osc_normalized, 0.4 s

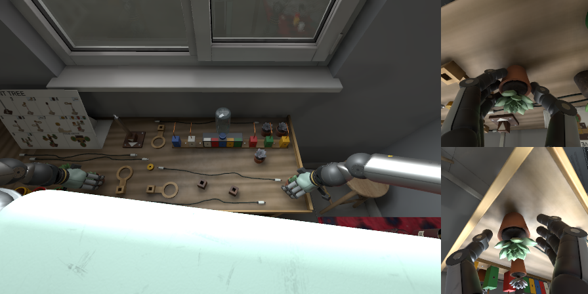R 385 -291 802, 14 19 -97, -79 61 1, 77, tips 0 -48 145, 23 46 147, 0 46 147, -23 46 147. L 295 609 801, 25 -7 -97, 23 97 -1, 48, tips 0 35 145, 23 -20 146, 0 -31 146, -23 -24 147. Base. Camera 118 9 1554, 48 6 -88, 12 -99 0

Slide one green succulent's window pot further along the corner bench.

[0.052, 0.062, 0.369, 0.000, 0.000, 0.000, -0.21, 0.000, 0.000, 0.000, 0.000, 0.000, 0.000, 0.000, 0.000, 0.000, 0.000, 0.000, 0.000, 0.000, 0.000, 0.000, 0.000, 0.000, 0.000, 0.19, 0.000, 0.053, 0.005, 0.000, -0.029, 0.008, 0.000, -0.031, 0.004, 0.000, -0.028, 0.003, 0.000, 0.000, 0.000]
